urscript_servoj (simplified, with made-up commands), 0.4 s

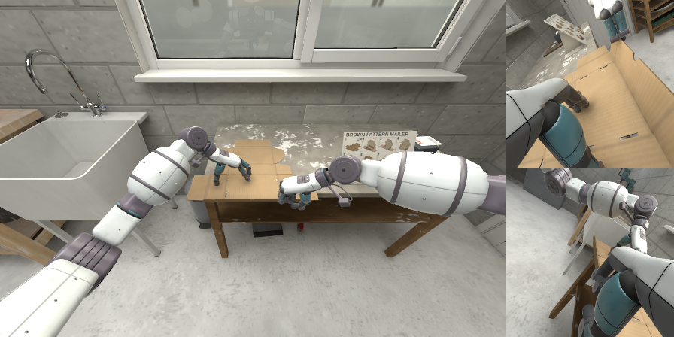R joints 104 60 -97 112 106 -34 -42, 621 -124 806, 4 18 -98, 21 96 18, 0, tips 24 31 133, 30 52 80, 8 50 80. L joints 71 27 -35 88 71 -81 -44, 766 91 791, 0 -2 -100, -21 98 -2, 119, tips 22 10 152, 30 -130 153, 6 -130 154. Torso joints 404. Base. Head 0 43. Camera 227 0 1360, 73 0 -68, 0 -100 0
right: servoj([1.8234, 1.0403, -1.6897, 1.9581, 1.8448, -0.5854, -0.7338])
right: rq_move(255)
right: set_thumb([0.024, 0.031, 0.133])
right: set_index([0.030, 0.052, 0.080])
right: set_middle([0.008, 0.050, 0.080])
left: servoj([1.2326, 0.4777, -0.6082, 1.5326, 1.2464, -1.4164, -0.7720])
left: rq_move(0)
left: set_thumb([0.022, 0.010, 0.152])
left: set_index([0.030, -0.130, 0.153])
left: set_middle([0.006, -0.130, 0.154])
set_torso([0.404])
set_base([0.000, 0.000, 0.0000])
set_head([0.0005, 0.7509])

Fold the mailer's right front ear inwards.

right: servoj([1.8184, 0.9737, -1.6145, 1.8171, 1.9746, -0.7019, -0.8737])
right: set_thumb([0.024, 0.030, 0.133])
right: set_index([0.030, 0.051, 0.080])
right: set_middle([0.008, 0.050, 0.079])
left: servoj([1.2324, 0.4722, -0.6179, 1.5112, 1.2425, -1.4183, -0.7839])
left: rq_move(3)
left: set_thumb([0.019, 0.008, 0.152])
left: set_index([0.030, -0.130, 0.154])
left: set_middle([0.006, -0.131, 0.155])
set_base([0.000, 0.000, -0.0002])
